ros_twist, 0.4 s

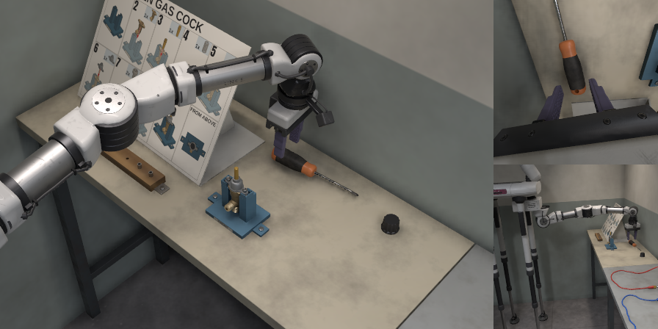R 936 -67 53, -1 9 -100, -99 -13 0, 46. Base. Camera 106 -751 1025, 52 50 -69, 69 -72 -1

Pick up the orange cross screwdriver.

twist: {linear: {x: -0.002, y: 0.003, z: -0.068}, angular: {x: 0.00, y: 0.00, z: 0.00}}
gripper: {position: 0.046}
cmd_vel: {linear: {x: 0.000, y: 0.000}, angular: {z: 0.000}}
